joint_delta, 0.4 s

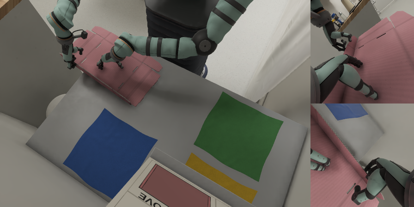R joints 26 41 -22 93 69 -98 56, 470 -295 849, -34 0 -94, 94 1 -34, 29, tips 13 10 91, 13 67 90, 5 37 62. L joints 47 0 -61 69 48 -59 26, 411 -165 814, 1 -1 -100, -50 87 -2, 81, tips 12 7 104, 18 -86 105, 4 -87 105. Torso joints 315. Base. Camera 718 282 1598, -30 -21 -93, -51 86 -3

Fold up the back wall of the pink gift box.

R491502499508498502501498t500500500i500495501m500500501 L503495499486505496499500t500499500m497500501 B500500500
